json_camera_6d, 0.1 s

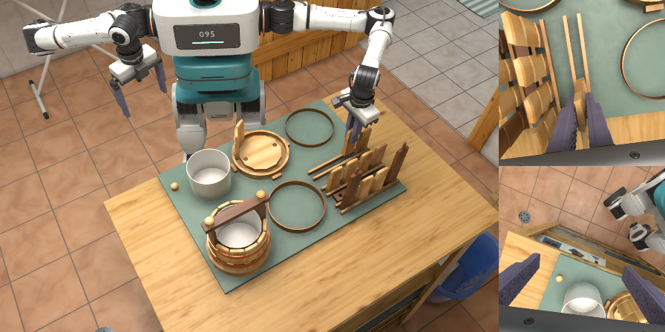R -316 -200 1388, 3 58 81, 71 -58 39, 128. L 327 -93 1470, 2 58 81, -51 -69 51, 14. Base. Camera 1282, -2 -58 -81
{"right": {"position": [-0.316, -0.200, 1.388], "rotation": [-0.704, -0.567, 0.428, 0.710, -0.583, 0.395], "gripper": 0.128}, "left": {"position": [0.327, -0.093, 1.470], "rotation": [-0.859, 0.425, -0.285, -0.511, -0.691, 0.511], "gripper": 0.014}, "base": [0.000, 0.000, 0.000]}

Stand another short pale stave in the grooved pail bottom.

{"right": {"position": [-0.316, -0.200, 1.388], "rotation": [-0.704, -0.567, 0.428, 0.710, -0.583, 0.395], "gripper": 0.128}, "left": {"position": [0.306, -0.101, 1.468], "rotation": [-0.860, 0.425, -0.284, -0.511, -0.691, 0.511], "gripper": 0.000}, "base": [0.000, 0.000, 0.000]}
